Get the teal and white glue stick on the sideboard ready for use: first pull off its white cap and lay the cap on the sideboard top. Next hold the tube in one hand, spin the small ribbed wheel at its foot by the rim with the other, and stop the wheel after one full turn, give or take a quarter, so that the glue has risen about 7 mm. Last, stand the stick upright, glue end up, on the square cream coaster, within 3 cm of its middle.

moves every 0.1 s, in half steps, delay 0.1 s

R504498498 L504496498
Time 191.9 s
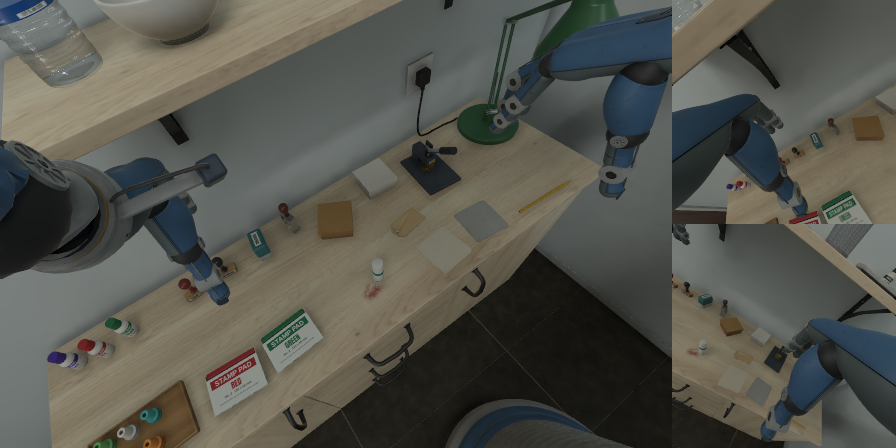C556 R572595340500600500446500584154t526483696i537667699m507668700r478668694e672452307 L434598311500600500554500416153t526517696i537333698m507332700r478331694e495460212

Li499500500m500503500
Li496500500m500531498r500517502
Li493500499m501569477r500566490
Li492500499m503586440r502593454
Li494500499m503562433r504579417
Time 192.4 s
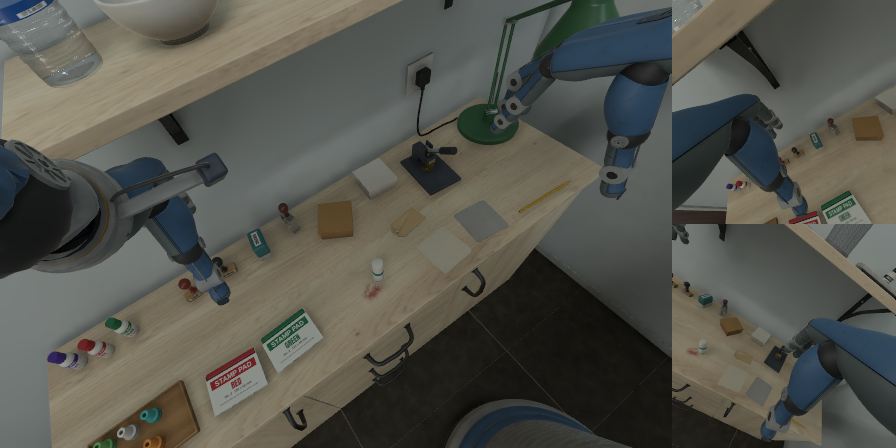C556 R573595340500600500446500584154t526483696i537667699m507668700r478668694e673452307 L434598311500600500554500416140t526517696i533334698m507368695r478357695e495460212

Lm503526452r504537426
Lm501506481
Lm500502490r500500489
Lm500500493
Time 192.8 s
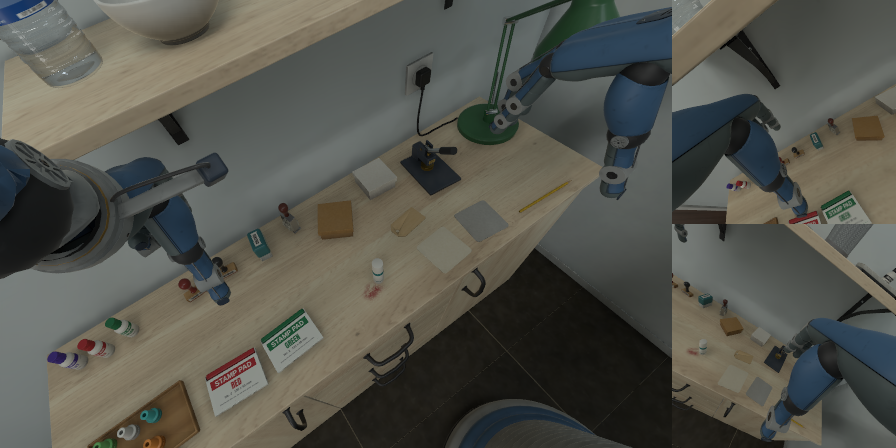C556 R573595340500600500446500584154t526483696i537667699m507668700r478668694e672452307 L434598311500600500554500416110t527518696i527334697m511430627r482436609e495459212

Lm500500495
hold
Ri499500500m500496500
Ri496500500m500469496r500480502
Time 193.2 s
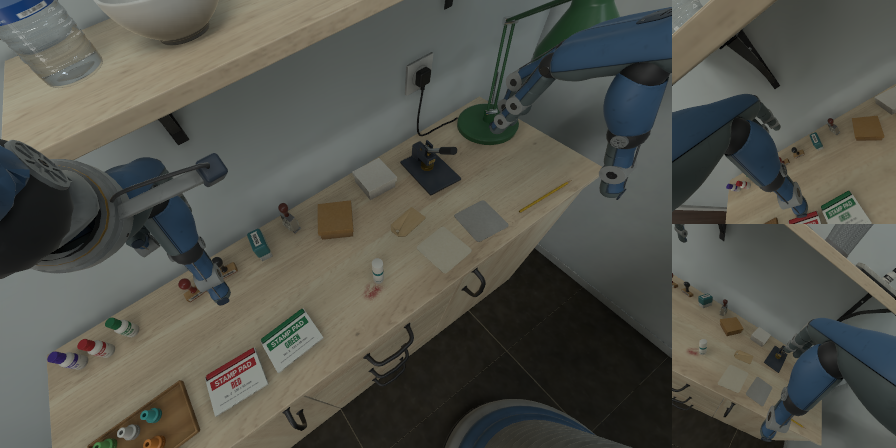C556 R572595340500600500446500584154t526483696i537667699m507667700r478668694e672452307 L434598311500600500554500416110t527518696i527334697m511430620r481436607e495460212

Ri492500499m501425472r500439490
Ri491500499m503413435r502404449
Rm504440429r504421422
Rm503478452r503462432
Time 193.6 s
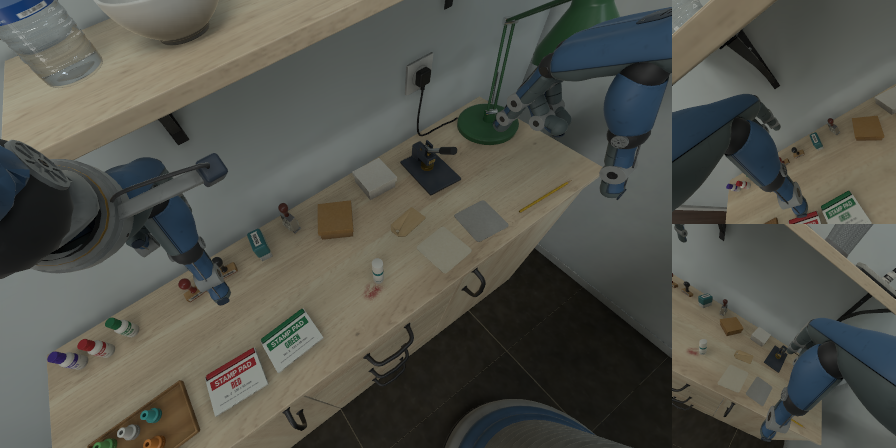C556 R573595340500600500446500584115t526483696i528667698m509580653r479582663e672452307 L434598311500600500554500416110t527518696i527334697m511430620r481436607e495460212

Rm501496482
Rm500499494r501498489
Rr500501493
hold
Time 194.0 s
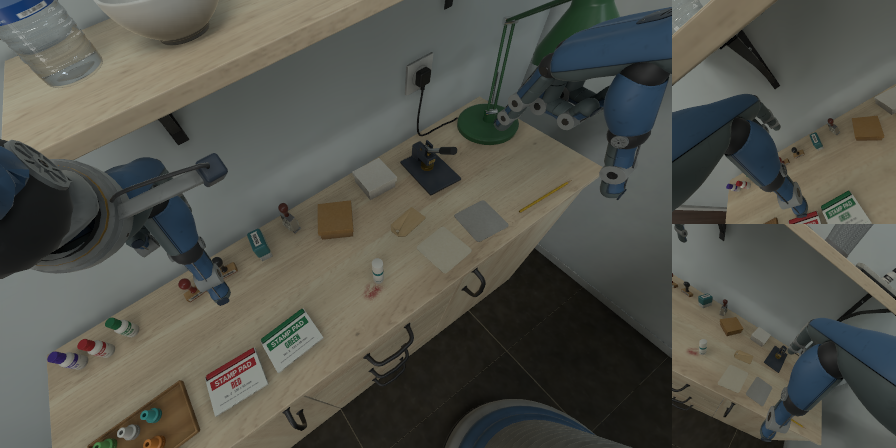C556 R572595340500600500446500584110t526482696i527667697m511570620r482563611e672452307 L434598311500600500554500416110t527518696i527334697m511430620r481436607e495460212

Rt500502501i500491502 Lt500498501i499508502
R499500498t500510502i500482502 L505498497t500490502i499519503
R495504498t500511502i500482502 L510502497t500489502i500519502
R486512498t500511501i500487500 L519508497t500488501i500513501
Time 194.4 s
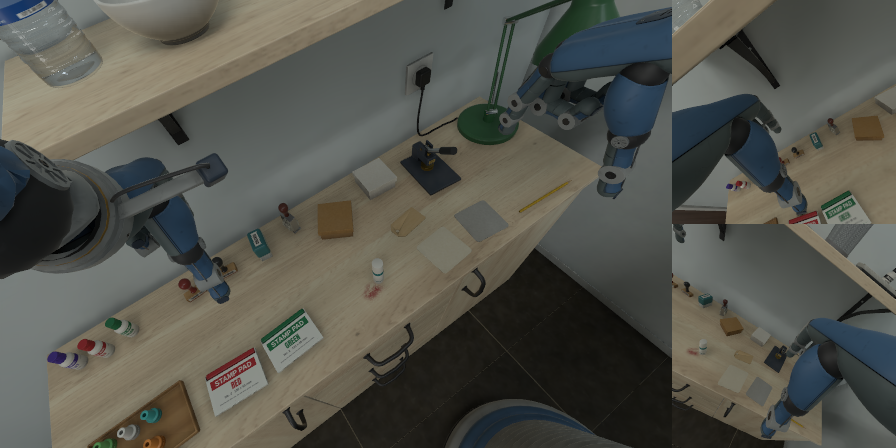C556 R572595340500600500446500584093t527491698i527650700m511570620r481565607e672452307 L434598311500600500554500416092t527509698i526351700m511430620r481436607e495459212

R477520498t500511500i500488500 L529514496t500489500i500510500
R465532498t500510500i500489500 L543524496t500490500i500510500
R453540497499500503500t500510500i500488500 L554532495502500499500t500490499i500509499
R445552497496500509500t500510500i500488500 L564540494504500494500t500490500i500510500
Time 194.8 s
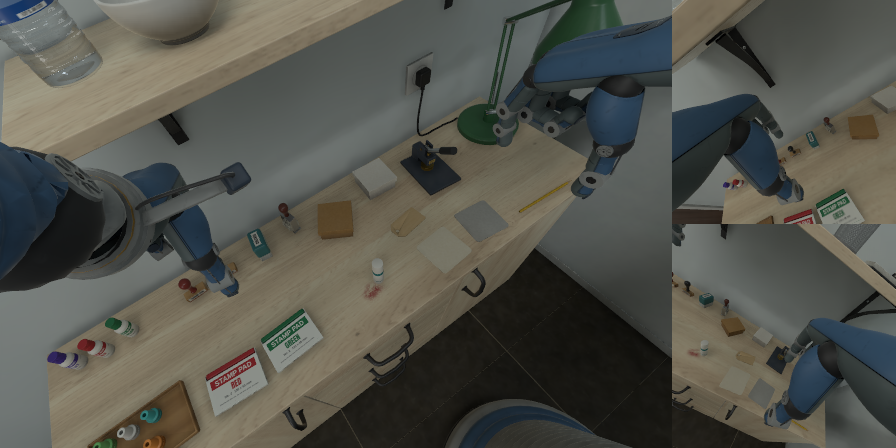C556 R567600340501600500446501584073t527504698i527636700m511570620r481565607e665455310 L440602311500600500554500416073t527496698i527363700m511430620r481436607e497459214

R439558499491500518500t500510500i500488500 L571546491507500487500t500490500i500511500
R436564499488500524500t500510500i500495500 L576550491511500481500t500489500i500511500
R435566500483500529500t500509500i500495500 L578552490513500478500t500490500i500505500
R436568497481500530500t500510500i500496500e510624607 L577554492513500478500t500490500i500504500
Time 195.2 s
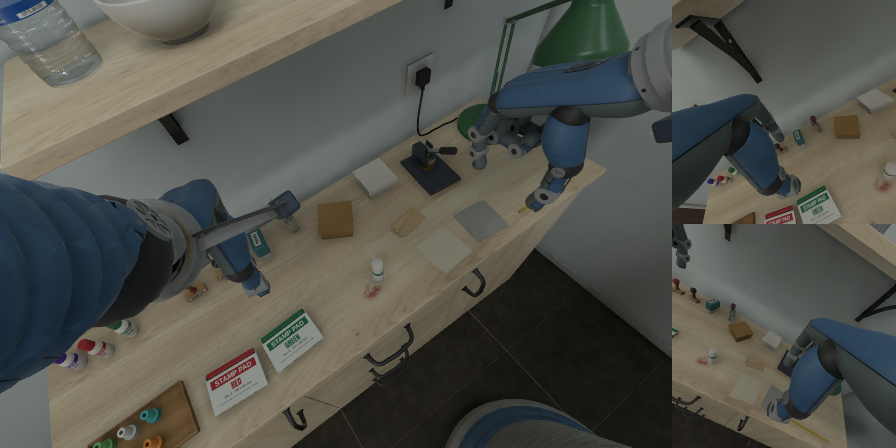C556 R557609340493600495446501584057t527514698i527625700m511570620r481565607e660463318 L450609310506600505555500416055t527484698i527375700m511430620r481436607e495460213

R436568497482500531500t500510500 L577554492515502477500t500501500i500501500
R436570497482500531500t500499500i500499500 L576554495515502477500t500495499i501509499m500500498r500500497
R436570497483502533500t500505499i500492499m500500498r500500497 L575556493514502475500t500496500i500501500m500499500r500500499
R437572496482502531500i499500500m500501500r500500499 L574556496514500475500m500500501
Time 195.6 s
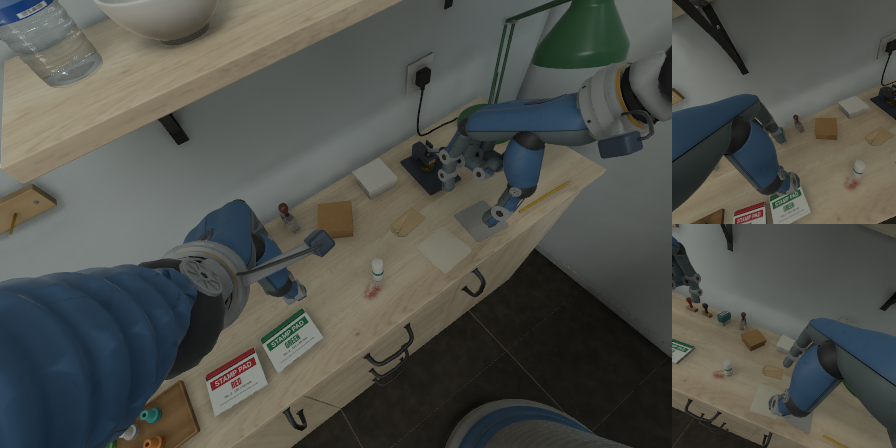C556 R543622339477596483445501584048t527522698i527621700m511570619r481565606e661486336 L464619310519597513554501416045t527477698i527381699m511430619r481436605e479468206

R439570495482502531500m500500501 L574558496514500475500t500496500i500501500m500500501
R440570492482502531500t500503500 L570558500514500475500i499499500r500500501
R444566491481502534500i500501500m500500501r500500501 L565556500515500477500
R451562491481502534500e538678548 L560554503517500476500
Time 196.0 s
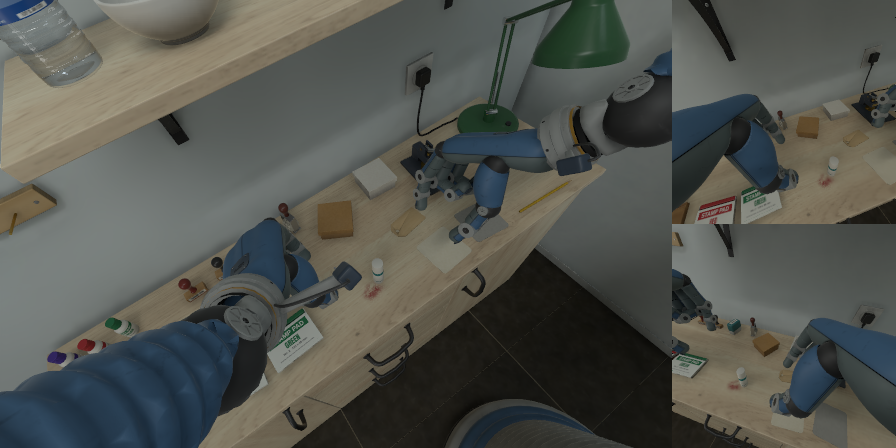C556 R533632338464590475445501584043t527527698i526622700m511570620r481565606e662503344 L475628310530593519554500416042t527473698i527379700m511430620r481436606e469478203

R458556492483502533500e541678537 L552548505517500476500i500499500
R467550492483502533500 L543544505516500474500
R471544492482502531500 L536538504516500474500
R480538492481502532500 L527532504517500476500
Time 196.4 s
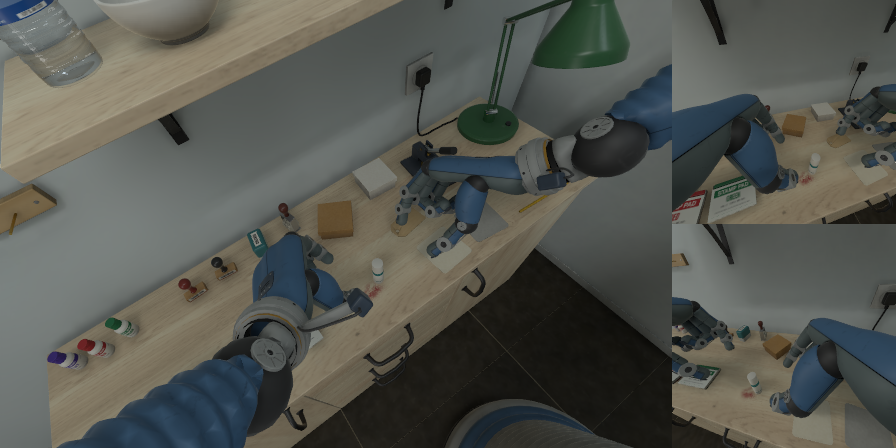C556 R524642335449579466445501584042t527528698i527622700m511570620r481565606e669534351 L485637312543586527554499416043t527473698i527377700m511430620r481436607e453499195

R486532494481502532500 L520526503518500478500
R494524496485502528500 L511518504515500481500
R499516498489502522500 L507512501512500483500
R502506499492502515500
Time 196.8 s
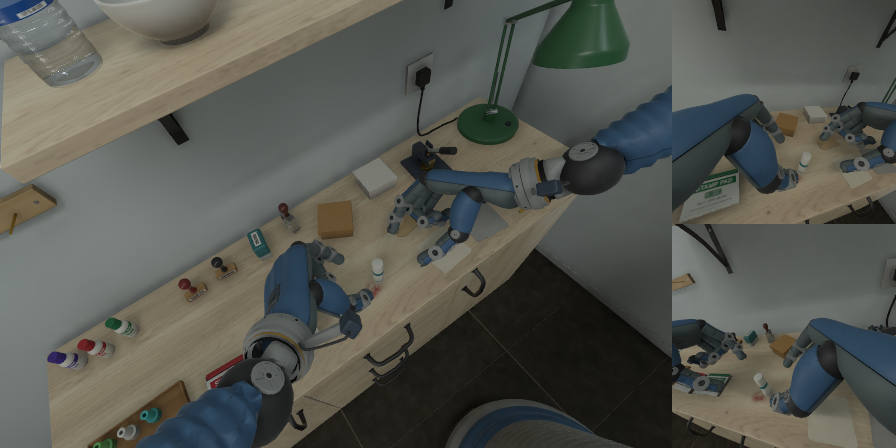C556 R521646334440569459445501583042t527528698i527622700m511570620r481565606e675550351 L488641313551579533554500416043t527473698i527377700m511430620r481436607e446513188

hold
R504498500498502505500
hold
hold
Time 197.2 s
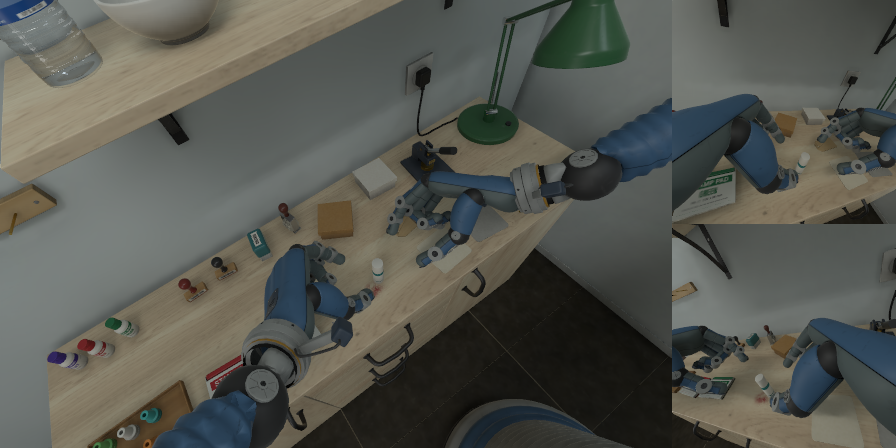C556 R521647334436564458445500584042t527528698i527622700m511570620r481565606e680558350 L488641313554577534554500416043t527473698i527377700m511430620r481436607e443520183

R502496499
hold
hold
R504494498 L504494498
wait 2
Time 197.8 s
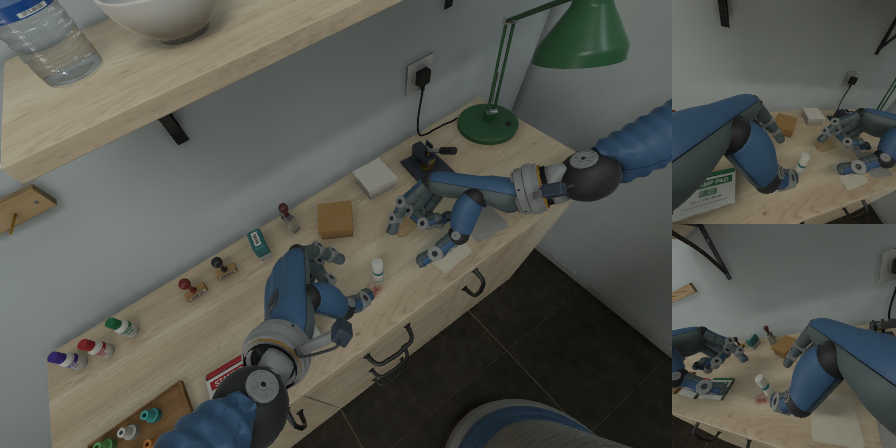C556 R521647334436564458446500584042t527528698i527622700m511570620r481565606e680559350 L488641313554577535554500416043t527473698i527377700m511430620r481436607e443520183

L504494498
hold
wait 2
R495510494t500509500i500494500 L510506506t500492500i500506500
R483524488t500514500i501488500 L518514513t500486500i501512500
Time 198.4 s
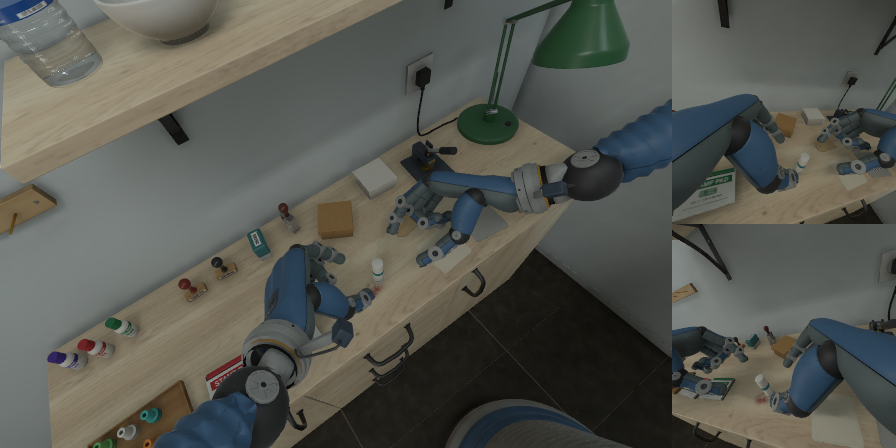C556 R521646334436564458446500584040t527529698i527621700m511570620r481565606e680559350 L489641313554577535554500416041t527472698i527378700m511430620r481436607e443520183

R468546481i501488500 L531528522i501512500
R455558473t499505500i500494500 L542534530t499495500i500505500
R448562468 L548536532t499501500
R446556465t500504499i500495499m500500498r500500499 L549532534t500497499i500504499m500500499r500500499
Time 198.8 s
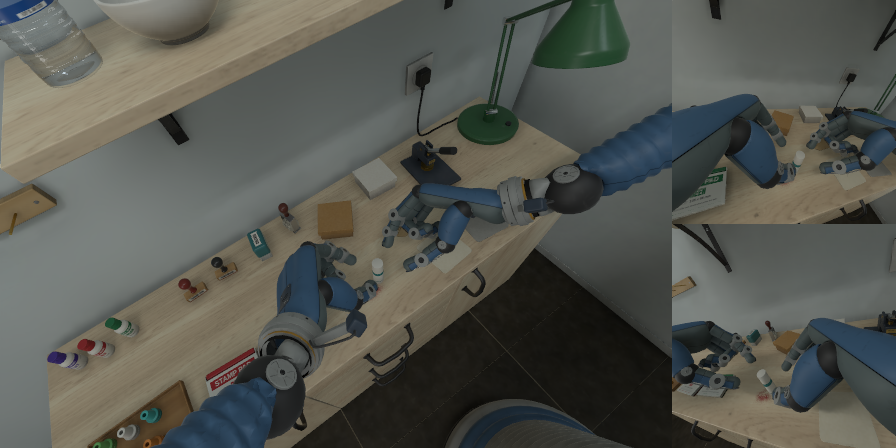C556 R515654331436564458445501584024t526541698i528611700m511570620r481565606e675563350 L493645317554577534554500416025t526460698i528388700m511430620r481436607e444523188

R451544466t500502500i500497500m499500500r500499500 L543524527t500498500i500504500m500499500r500499500
R459530472t501503499i501495499m500500499r500500499e450546485 L538518521t500497499i500504499m500500499r500500499
R472518476t501508498i501490498m500500496r500500496 L528510515t501492499i501509499m500500496r500499496
R481510485t501500500i500498500m500500501r500501500 L521506510t500499500i500502500m500500501r500501500
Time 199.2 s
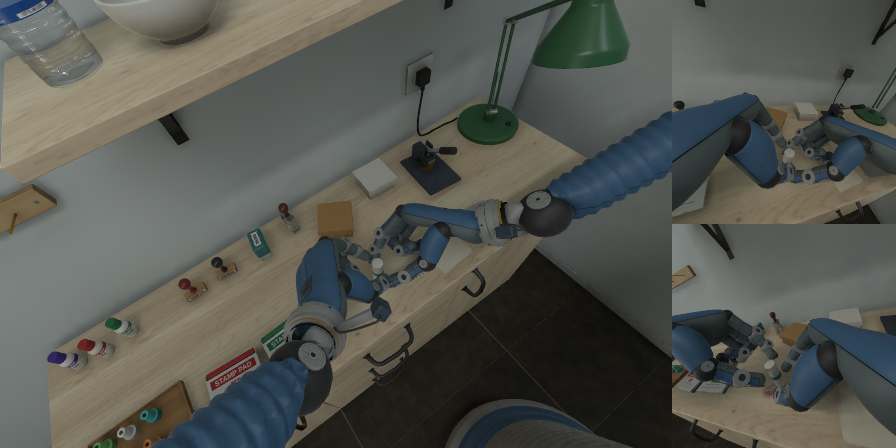C556 R507662326436564458445500584019t526544697i528607699m511570619r481565606e665572347 L500650321554577534554500416021t526458697i528392699m511430619r481435606e446526197

Rt500504500i500496500m500500498r500500498 Lt500495499i500506499m500500498r500500498
Rt499495502i499506502m500501503r500500503 Lt499505501i499496501m500500503r500500503
Rm500501502
Rt500500501i500498501 Lt500501501i500500501
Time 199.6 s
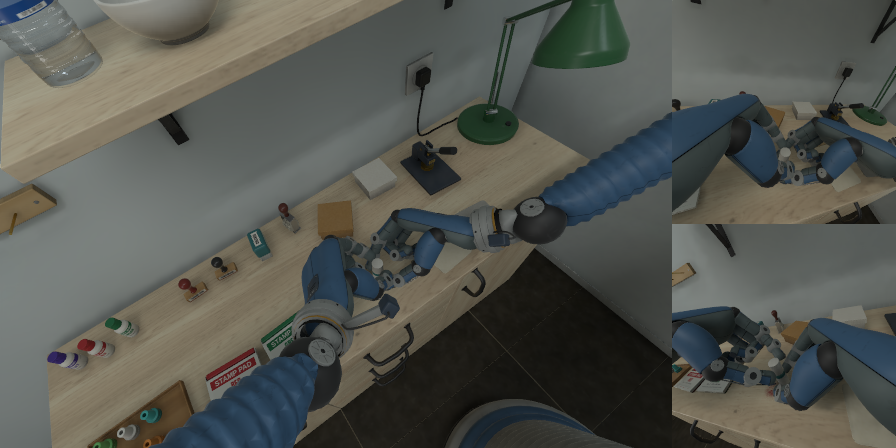C556 R505663325436564458446500584018t526544698i528607700m511570619r481565606e663575347 L501651322554577535554500416019t526457697i528393700m511430619r481435606e447527200

Rt500505500i501493500 Lt500496500i500504500
Rt500506500i501492499 Lt500495500i500505500
Rt500505500i501493500 Lt500496500i500505500
Rt500504500i501494500 Li501505500
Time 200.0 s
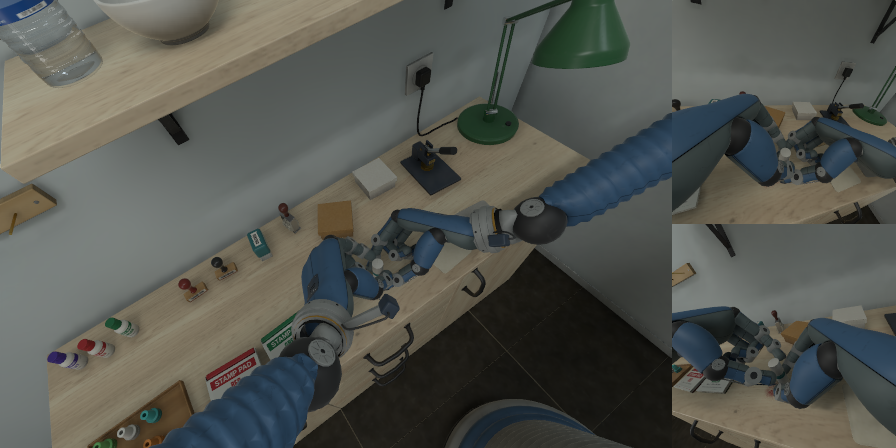C556 R505663325436564458446500584010t527549698i529600700m511570620r481565606e663575347 L501651322554577535554500416014t526454698i528397700m511430619r481435607e447527200

Rt500504500i500495500 Lt500497500i501505500
Rt500502499i500496499 Li501505500
Rt500508498i501491497m500500496r500500497 Lt500497500i500505500
Rt501514496i502485495m500499495r500500495 Lt500497500i500505500
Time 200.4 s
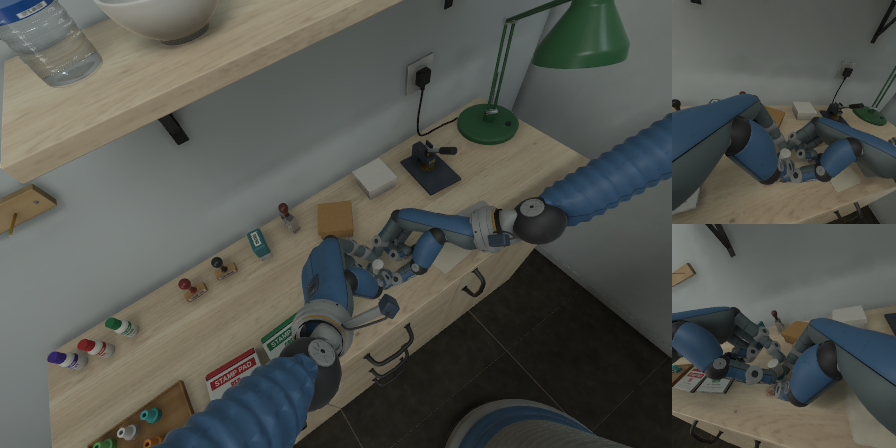C556 R505663325436564458446500584007t527550698i529596700m511570619r481565606e663575347 L501651322554577535554500416008t527451698i529403700m511430619r481435607e447527200

Rt501516496i502485495m500499495 Lt500501500i500501500
Rt501517495i502484495m500500495r500500495 Lt500495499i501506498m500500498r500500498
Rm500500495r500500495 Lt501488497i502511496m500501495r500500495
Rm500500495 Lt501483496i502514495
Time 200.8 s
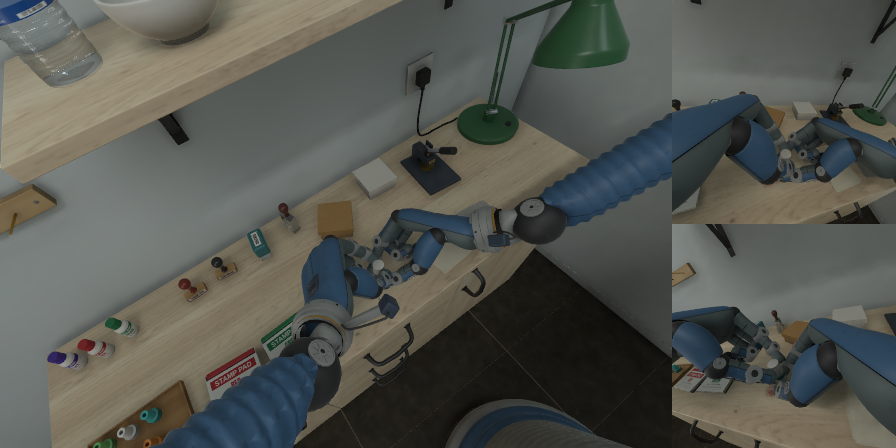C556 R505663325436564458446500584005t526551698i529595700m511570613r481565600e663575347 L501651322554577535554500416007t526451698i529406700m511430618r481435606e447527200

Rm500500495r500501496 Lm500500495r500500495
Rm500500495r500501496 Li502514496m500500495r500500495
Lm500500495
Rm500500495r500501496 Lm500500495r500499496
